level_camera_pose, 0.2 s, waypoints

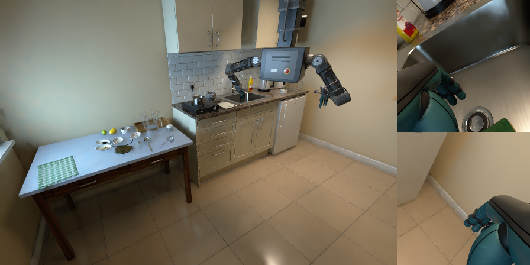R 1220 596 1816, 0 100 -1, 66 1 75, 96, tips 15 -12 123, 21 106 124, 4 106 125, -13 107 122. L 544 652 2381, -1 100 1, -63 0 -78, 78, tips 15 0 124, 21 -94 125, 4 -94 125, -12 -94 121. Base. Camera 787, -2 42 91, 100 4 0
R805649704500600499566501575096t500500500i500500500m500500500r500500500 L636663845499600501437500422078t500500500i500500500m500500500r500500500 B500500500

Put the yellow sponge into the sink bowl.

L637650842499600501437500422079
